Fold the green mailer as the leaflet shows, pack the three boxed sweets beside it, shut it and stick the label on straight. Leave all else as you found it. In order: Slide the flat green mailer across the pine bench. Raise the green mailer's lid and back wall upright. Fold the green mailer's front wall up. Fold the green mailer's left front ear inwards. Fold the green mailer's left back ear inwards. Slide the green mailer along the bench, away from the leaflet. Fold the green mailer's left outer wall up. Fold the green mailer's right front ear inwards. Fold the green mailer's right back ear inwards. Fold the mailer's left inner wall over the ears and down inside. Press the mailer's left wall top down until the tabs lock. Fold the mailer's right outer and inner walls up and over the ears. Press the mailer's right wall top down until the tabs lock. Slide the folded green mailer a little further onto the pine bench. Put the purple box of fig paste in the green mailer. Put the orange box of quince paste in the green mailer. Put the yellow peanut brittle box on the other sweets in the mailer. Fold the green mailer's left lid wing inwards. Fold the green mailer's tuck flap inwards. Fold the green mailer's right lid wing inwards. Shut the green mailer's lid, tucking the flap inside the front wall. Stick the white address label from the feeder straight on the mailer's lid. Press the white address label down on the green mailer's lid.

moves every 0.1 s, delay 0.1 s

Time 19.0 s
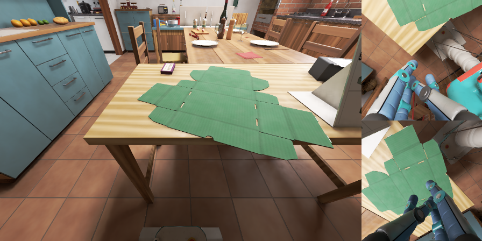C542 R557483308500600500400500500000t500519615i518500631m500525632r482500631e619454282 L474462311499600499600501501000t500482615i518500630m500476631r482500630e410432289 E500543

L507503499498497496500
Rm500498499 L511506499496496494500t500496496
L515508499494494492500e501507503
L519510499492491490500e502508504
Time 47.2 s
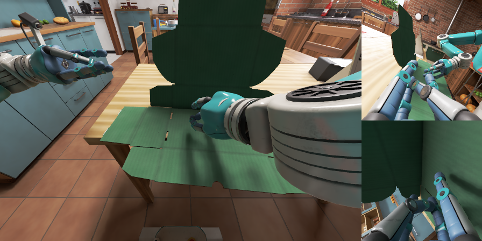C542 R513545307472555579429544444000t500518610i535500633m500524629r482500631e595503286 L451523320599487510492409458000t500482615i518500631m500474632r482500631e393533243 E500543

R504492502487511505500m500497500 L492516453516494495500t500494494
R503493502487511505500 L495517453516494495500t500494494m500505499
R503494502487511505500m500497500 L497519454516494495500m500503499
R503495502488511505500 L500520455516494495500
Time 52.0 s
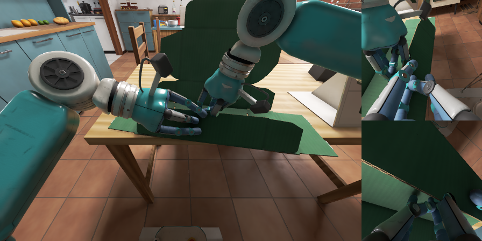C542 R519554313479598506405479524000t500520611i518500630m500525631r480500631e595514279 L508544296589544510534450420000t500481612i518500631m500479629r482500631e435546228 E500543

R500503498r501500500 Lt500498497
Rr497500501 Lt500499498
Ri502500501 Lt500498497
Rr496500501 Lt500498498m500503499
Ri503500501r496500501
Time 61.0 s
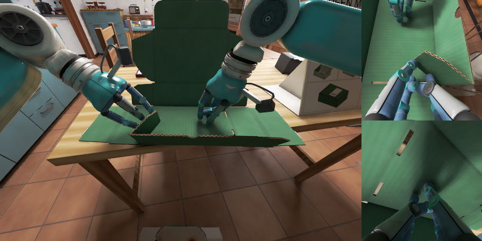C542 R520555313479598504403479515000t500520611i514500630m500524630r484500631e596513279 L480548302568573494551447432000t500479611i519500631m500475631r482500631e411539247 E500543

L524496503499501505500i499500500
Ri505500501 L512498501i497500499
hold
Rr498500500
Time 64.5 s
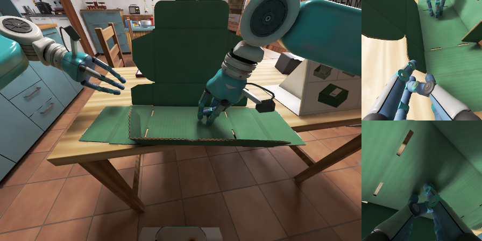C542 R520554313479598504403479515000t500520611i514500630m500524631r482500631e596513280 L451544339586552498528450418000t500480610i518500630m500476630r482500630e404523268 E500543

L532515524497504499500
L534514510497504500500
Rm500497500r494500501 L518507503
L504501500
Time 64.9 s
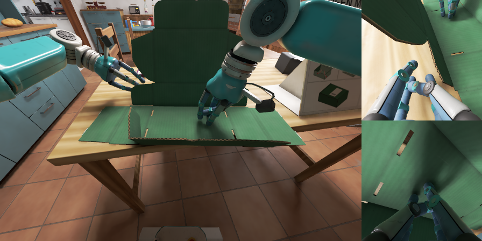C542 R520554313479598504403479515000t500520611i514500630m500524631r483500630e596513279 L463549345586550491523446419000t500480610i518500630m500476630r482500630e414516278 E500543

hold
hold
L504495490501497500500
Rm500497499 L508490479503495500500
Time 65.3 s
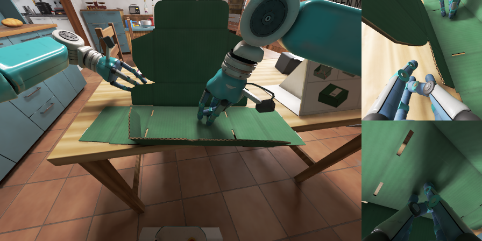C542 R520555313479598504403479515000t500520611i514500630m500525631r483500630e596513279 L463548344586551493525447419000t500480610i518500630m500476630r482500630e413519275 E500543

Rr494500501 L504487471504492501500
L499487470505490501500
Rr495500501 L498494468501491503500r501500500e492525462
Rr494500502 L499501468497493506500
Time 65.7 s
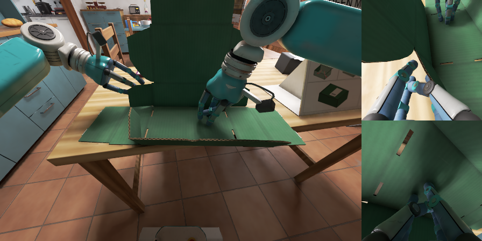C542 R520555313479598504403479515000t500520611i514500630m500524631r483500630e596513279 L464544333585552507536452420000t500480610i518500630m500476630r482500630e409529262 E500543

L501506469494494507500
Ri500500499m500497500r494500501 L503507470493495508500r499500500
Rr493500501 L512504474496497508500r497500501
L522500480500499508500
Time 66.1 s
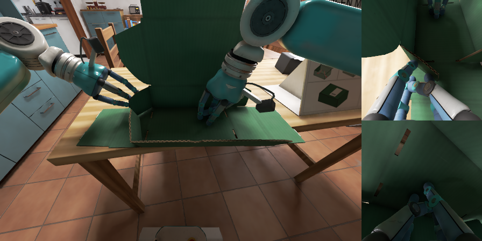C542 R521554313479598504403479515000t500520611i513500630m500525631r483500630e596513280 L465547320577563509548451428000t500480610i518500630m500476630r485500630e407536250 E500543

Ri506500501 L530499491502499509500i499500500
L532500501503498510500i499500500
L532500509503498510500
Rm500497499 L528499512503499509500
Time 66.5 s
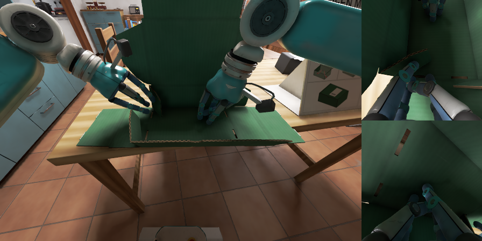C542 R520554313479598504403479515000t500520611i512500629m500525631r483500630e596513280 L478548318568572513556460427000t500480610i515500630m500476630r482500631e411537251 E500543

L517499508502499506500i503500501
hold
Lm500503500
hold
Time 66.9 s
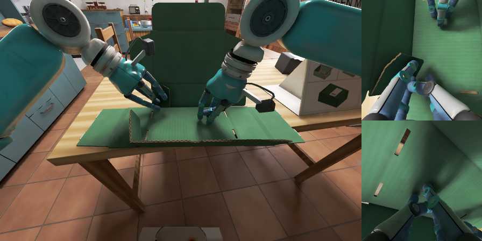C542 R521554313479598504403479515000t500520611i512500630m500524631r483500630e596513280 L483548321562577516560466427000t500480610i517500631m500476631r482500631e416535256 E500543

hold
hold
Rm500497500 Lm500504499
Lm500505499
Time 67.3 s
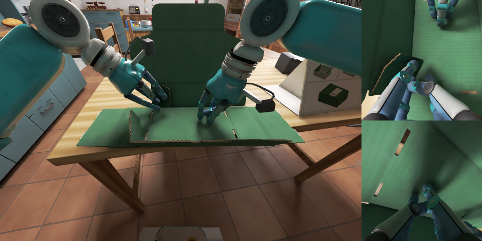C542 R520554313479598504403479515000t500520611i512500630m500524631r483500630e596513280 L483548321562577516560466427000t500480611i517500631m500476631r482500631e416535256 E500543

hold
Lm500503499
Lt500499499
Li501500500m500502499
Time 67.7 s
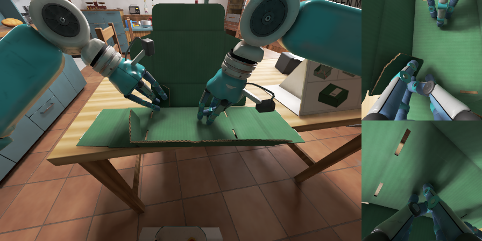C542 R520554313479598504403479515000t500520611i512500630m500525631r483500630e596513280 L483548321562577516560466427000t500480611i517500631m500476631r482500631e416535256 E500543

Rm500497499
hold
hold
hold
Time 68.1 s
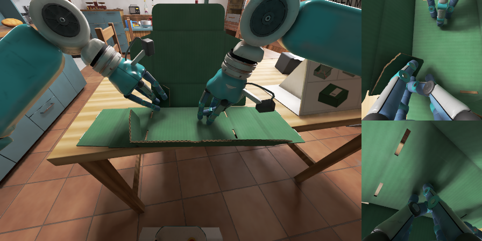C542 R520554313479598504403479515000t500520611i512500630m500524631r483500630e596513280 L483548321562577516560466427000t500479610i518500630m500476630r482500631e416535256 E500543

Li501500500
Rr493500502 Lt500499499
Rm500497500
Rr492500502 L498498499500500499500m500503500
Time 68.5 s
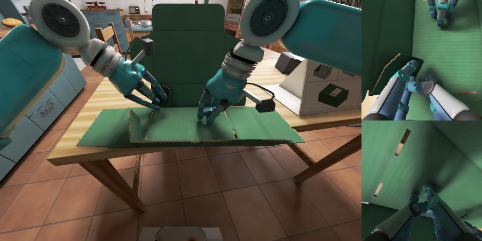C542 R520554313479598504403479515000t500520611i512500630m500524631r483500630e596513280 L483548321562577516560466427000t500479610i518500630m500476630r482500631e416535256 E500543

L483496494499501495500
L467492490498501491500
L460490490499501491500
L459490494501501493500
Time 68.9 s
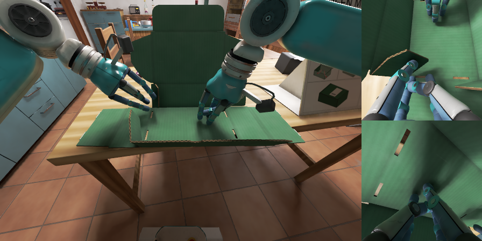C542 R521554313479598504403479515000t500520611i512500630m500525631r483500631e596513280 L472545317570570514555459427000t500479610i518500630m500476631r482500631e408536250 E500543

Rr494500501 L459494501501501494500
Rm500497499 L462498506501500494500
L477500505i499500500
Rr491500501 L492500502500500499500
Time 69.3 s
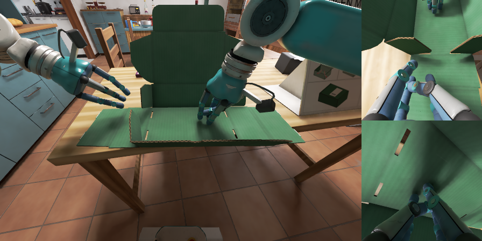C542 R521554313479598504403479515000t500520611i513500630m500525631r484500630e596513280 L457544318575564515552456427000t500479610i518500630m500476631r482500631e401536246 E500543

Rr490500502
Rr490500502
Rr490500502
R502503500r489500502 L500499500 B500500502
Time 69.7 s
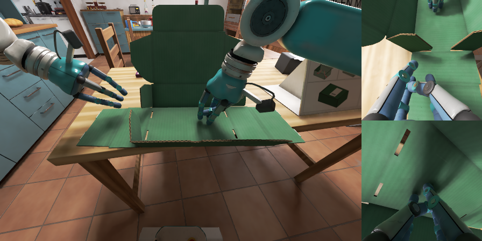C542 R520554313479598504403479515000t500520611i513500630m500524631r483500631e596513280 L456544318575564515552456426000t500479610i517500630m500476631r482500631e400535246 E500543

R504503500499501500500m500497500r491500501 L498499499 B499500506
R505503501r492500501 L495499498500499500500 B498500511
R505503500499501500500r490500502 L494498496500498500500 B497500515
R505503501499502500500r487500502 L493498496500498500500 B496501518
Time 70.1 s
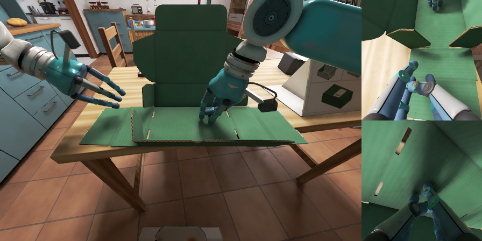C542 R522554313479598504404479516000t500520611i513500630m500525631r484500630e597512279 L455544318575564515552456427000t500479610i517500630m500476631r482500631e400535245 E500543

R506503501499502500500 L493499497 B496501520
R508503501499503500500m500496499r490500501 L494500498500499500500 B496502522
R510503501499503500500r490500501 L495500498 B496503523
R511503500499503500500r495500500 L497499499500499500500 B496503522
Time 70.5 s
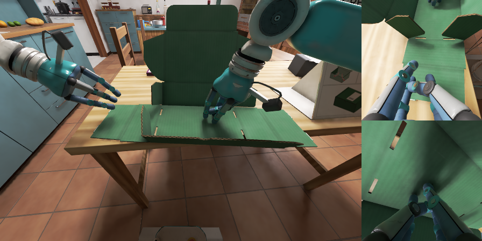C542 R525554314480598505404479520000t500520611i513500630m500524631r481500631e599512278 L452544317575564517554456428000t500479610i517500630m500476631r482500631e399536244 E500543

R511503499500503500500m500495499r490500501 L498498500 B496504521
R510503498500503500500r495500500 B497505520
R509503497499503500500m500497499r495500500 B498505517
R508502498498503500500r489500501 L502499501500501500500 B498506512
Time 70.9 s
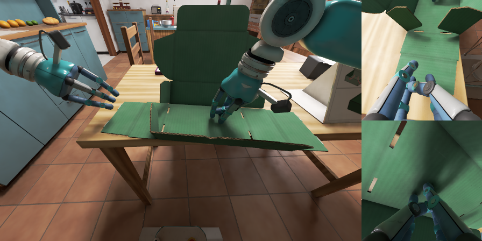C542 R530555314480598507405479525000t500520611i513500630m500524631r482500631e603512276 L451543317575564517554456428000t500479610i517500630m500476631r482500631e398536243 E500543

R507502497499503500500m500498499r489500500 L505499502500502500500 B498507507
R508503496r488500500 L506499502500502500500e507500506
R508503496499502500500r492500499 L506499502500502500500m500503499
R507503497 L504499502
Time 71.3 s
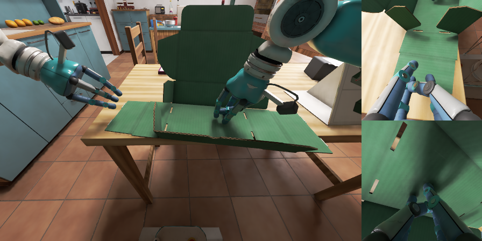C542 R532555313480598507406478528000t500520611i513500630m500524630r478500630e605512275 L453544318575564515553456427000t500479610i517500630m500476631r482500631e399536244 E500543

R505503497m500497500r494500501 L503499501
R504502497499501499500t500501499r495500501
Rr496500501 L501498500500501500500
Rr498500501
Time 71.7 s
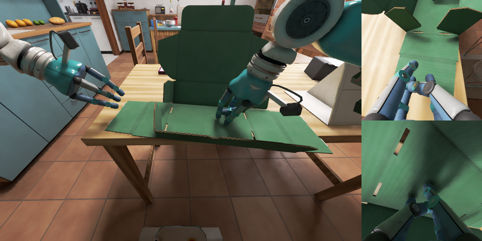C542 R533555313480598507407478529000t500520611i513500630m500524631r476500630e607513274 L454544318575564514552456427000t500479610i517500630m500476630r482500631e400535245 E500543

Rr499500501 L501499500
hold
Rr500500501
R500496500500500500500r500500501 L504499503502502502500 B500500500
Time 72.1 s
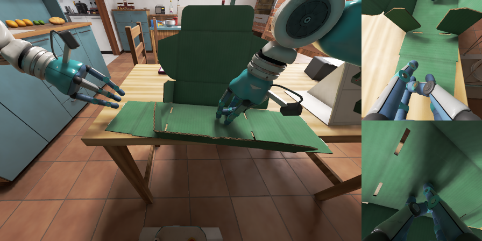C542 R534555313480598507407478529000t500520611i513500630m500524631r476500631e607512274 L455544318575564514551456426000t500479610i517500630m500476630r482500631e400535245 E500543

R500490499r501500501 L510500509505507507500
R500484499r503500500 L514500514508510510500
R501481499r506500499 L515500515509510510500
R511484499503500498500m500497499 L516501514508510510500
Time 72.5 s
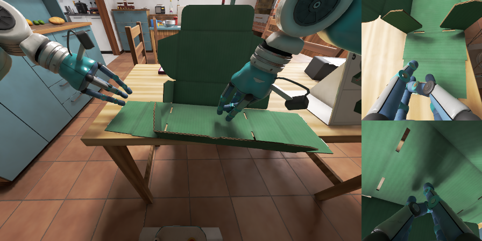C542 R534550313480598508407478529000t500520611i513500630m500524631r477500631e607511275 L459544323570571512547468418000t500479610i517500630m500476630r482500631e401533251 E500543

R529491499509500494500r504500499 L516501514508510510500
R542497499512500492500 L516500514509510510500
R546499498513500491500 L517500514509510510500m500503500
R546499499514500490500 L516501514508510510500
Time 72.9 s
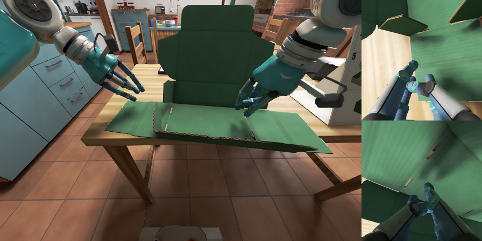C542 R547547313488597521405483526000t500520611i513500630m500524630r482500630e615507271 L466546329560579511537485408000t500479610i517500630m500476630r482500631e404528261 E500543

R546499499514500490500 L516501514508510510500
R546499498514500491500 L516500514509510510500
R546499498514500491500 L516500514509510510500
R545499499514500491500 L516501514509510510500
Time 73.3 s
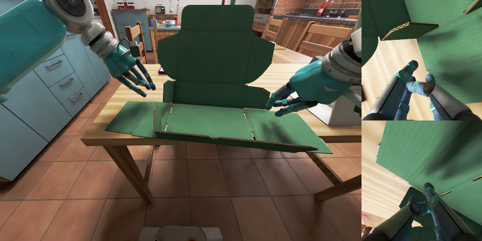C542 R568547313502591541403491523000t500520611i513500630m500524630r482500630e629501260 L473547336549586513523502403000t500480610i517500630m500476631r482500631e409523270 E500543

R545499499513500490500 L516501514508510510500
R546499499513500490500 L512500510506508508500
R546500499514500491500m500497500 L506499504503504504500
R536503498511500493500 L501502500
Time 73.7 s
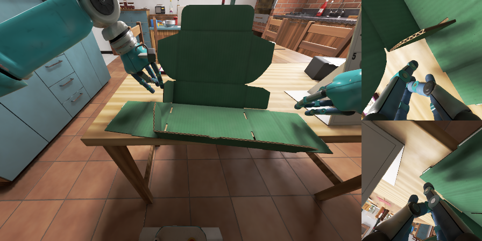C542 R589547314514580559402500522000t500520611i513500630m500524630r482500630e640493246 L478548342539591516508514401000t500480610i517500630m500476631r482500631e415517277 E500543

R520509498 L499509498
R508512500501500499500 L499513498
R503511500 L500511499m500503499
R500509499 L500508499
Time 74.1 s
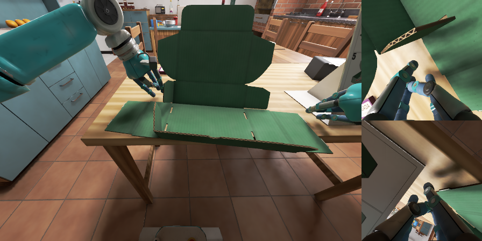C542 R597551314517575564402503522000t500520611i513500630m500524631r482500630e644491238 L478552341539591516508514401000t500480610i517500630m500476631r482500631e415519277 E500543

R499508499m500497499 L500507499
R495505500 L499505496
R489501501 L498503490r501500500
R486500501i506500501 L495502488
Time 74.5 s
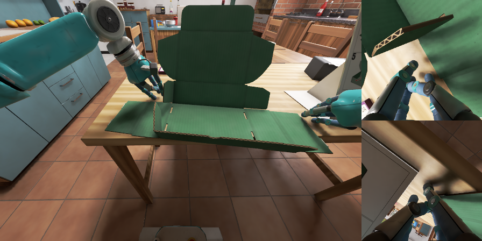C542 R595554314517575564402503522000t500520611i512500630m500524630r482500630e642495239 L478555340539591516508514401000t500479610i517500630m500476630r486500630e415521275 E500543

R484499502500499500500i507500501 L491501490500499500500r500500499
R482499503i508500501 L486500493500498500500r496500501
R478499503500498500500i509500501 L482499493500498500500r495500501
R475499503i509500501 L479499493500498500500
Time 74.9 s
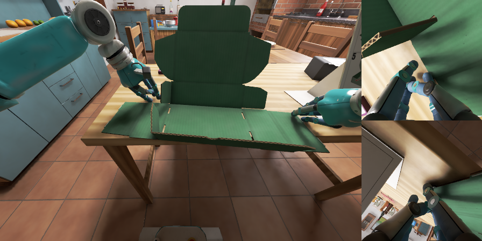C542 R586554315516575565402504520000t500520611i512500629m500524630r482500630e638501243 L472555336538591518510515402000t500479610i517500630m500476630r487500630e410523271 E500543

R474499504500498500500i510500501 L479500492500498500500r495500501
R475499504500497500500i511500501 L479500493500498500500r494500501
R477499503i511500501m500497500 L480499494500498500500r492500501
R479500503500498500500i512500500 L480499494500498500500r490500502
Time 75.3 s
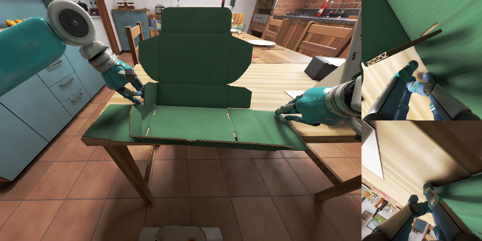C542 R577554317514574565402504517000t500520611i513500630m500524630r482500630e633506248 L464555333538591519513515402000t500479610i517500630m500476630r488500629e404524267 E500543

R479500503500497500500i512500500 L479500494500498500500
R479500503 L479500494499498500500m500503500r493500501
R479499503500498500500i512500501 L479500495499497500500r492500502
R479500503500498500500i515500502 L480500495
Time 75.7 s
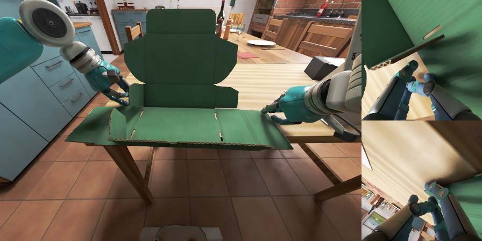C542 R566554318512574566401504513000t500520611i517500628m500525631r482500630e626512254 L454555331537591520517514402000t500480610i517500630m500476631r485500629e397524262 E500543

R479500503500498501500i509500502m500497499 L480500495500498500500r491500502
R479500503500498501500 L480500495500498500500r492500502
R479501503500497500500i508500503 L479500495500498500500
R481501503 L481501496500498500500r492500502
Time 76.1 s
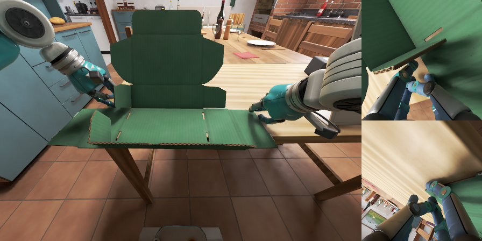C542 R558554320510574566401503511000t500520611i518500628m500524631r482500630e621515258 L447555329537591521519515403000t500480610i517500630m500476631r484500629e393524258 E500543

R485500502500499500500 L486501496
R493498501i509500503 L491498500500499500500
R503495500 L494494505
R509490500 L495488507m500503499r492500502
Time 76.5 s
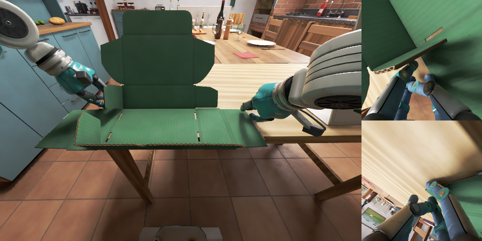C542 R553553321509574566400504509000t500520611i519500629m500524631r482500630e617517261 L441554328537590522521515403000t500480610i517500630m500476631r482500630e389524255 E500543

R508483500i505500502m500497500 L493480504
R503480499i499500501 L485475497r503500500
R498481499500499500500i496500500 L476475489r505500499
R497485500i492500499 L478481487
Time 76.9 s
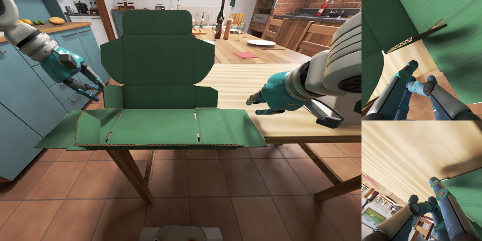C542 R556547320508574566400503509000t500520611i525500632m500525631r482500630e619514261 L436546329537590522522515403000t500480610i517500630m500476630r478500631e386521257 E500543

L489491492r503500499
L498497498
Rm500497499
hold
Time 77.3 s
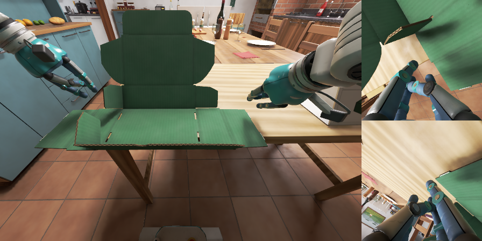C542 R555544321508574566400504508000t500520611i518500631m500524631r482500630e619512263 L431543326537590522521515403000t500479610i517500630m500476630r482500630e382519254 E500543

R490494497497500502500
R472486495491501505500
R458483493486501507500
R455486492484500507500
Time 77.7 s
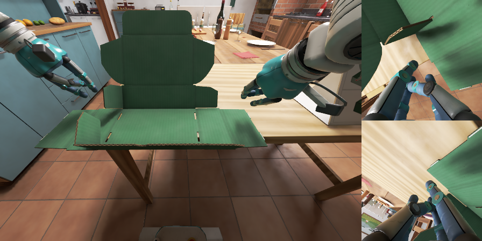C542 R544540319504582557400498509000t500520611i518500631m500524631r482500630e610514270 L431543326537590522521515403000t500479610i517500630m500476630r482500630e382519254 E500543

R455490492484500507500e461500526
R455495493485500507500e467490527
R455500493485500507500m500497500e472484526
R455505493485500508500e470492518
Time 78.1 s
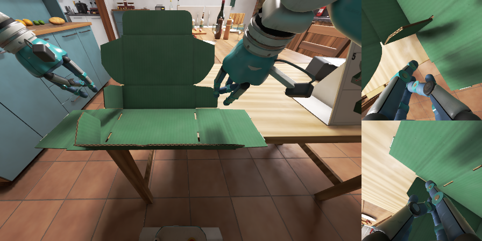C542 R524539315495593536401490511000t500520611i518500631m500524631r482500630e594511281 L431543326537590522521515403000t500479610i517500630m500476630r482500630e382519254 E500543

R455510492485500508500 Lm500503500
R456515492485500508500
R457519493485500507500
R459523493486500507500
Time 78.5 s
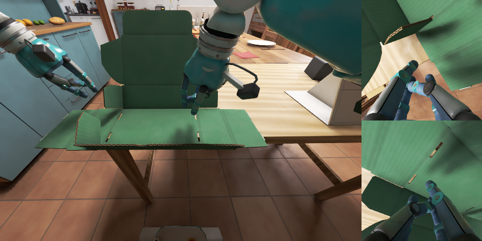C542 R507544312485598516402483514000t500520611i518500631m500525631r482500630e583512284 L431543326537590522521515403000t500480610i517500630m500475631r482500630e382519254 E500543

R469521495490500506500m500497499
R486517497495500503500
R497512499
R501510499
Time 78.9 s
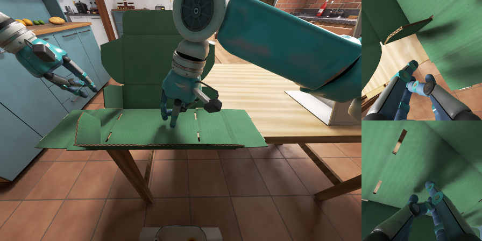C542 R496553310480598503404479516000t500520611i518500631m500524631r482500630e572516282 L431543326537590522521515403000t500480610i517500630m500475631r482500630e382519254 E500543

R501506499
Ri499500499r501500500
Rm500497500
Ri501500500
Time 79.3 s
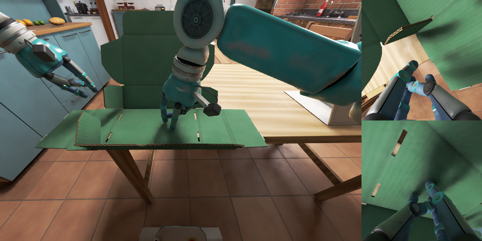C542 R496555310479598504404479516000t500520611i518500631m500524631r482500631e573517281 L431543326537590522521515403000t500480610i517500630m500475631r482500630e382519254 E500543

hold
Ri499500500 Lt500504503i504500501m500500499r497500501
Lt500518512i517500502m500486501r483500502
Lt500545520i537500499m500472499r468500500
